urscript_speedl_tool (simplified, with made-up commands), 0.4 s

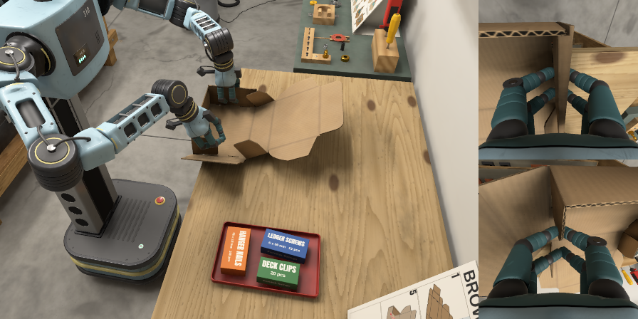R -80 763 791, 46 88 15, 8 -20 98, 0, tips 18 -5 130, 19 8 130, -19 7 130, -19 -1 124. L -42 794 1027, 12 99 9, 17 -11 98, 6, tips 19 10 129, 19 -12 128, -19 -10 128, -19 11 129. Base. Camera 1675, -1 73 69, 100 2 0

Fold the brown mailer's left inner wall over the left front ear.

right: speedl(in_tool([0.000, 0.000, 0.000, 0.00, 0.00, 0.00]), a=5)
right: rq_move(230)
right: set_thumb([-0.001, -0.053, 0.014])
right: set_index([0.003, 0.092, 0.055])
right: set_middle([0.000, 0.085, 0.039])
right: set_ring([0.000, -0.066, 0.028])
left: speedl(in_tool([0.000, 0.000, 0.000, 0.00, 0.00, 0.00]), a=5)
left: rq_move(255)
left: set_thumb([0.000, 0.000, 0.000])
left: set_index([0.000, -0.003, 0.000])
left: set_middle([0.000, 0.000, 0.000])
left: set_ring([0.000, 0.000, 0.000])
set_base([0.000, 0.000, 0.000])
